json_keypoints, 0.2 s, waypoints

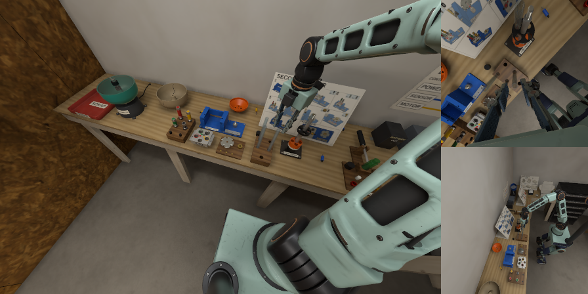R 472 50 223, 0 1 -100, -58 -82 0, 34. Base. Camera -12 158 678, 54 18 -82, 32 -95 0
{"arm": {"points": [472.6, 49.8, 343.3, 487.7, 72.4, 223.4, 456.6, 28.4, 223.3]}, "base": [0.0, 0.0, 0.000]}

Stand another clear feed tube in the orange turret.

{"arm": {"points": [472.5, 49.9, 319.3, 487.6, 72.4, 199.4, 456.6, 28.4, 199.3]}}
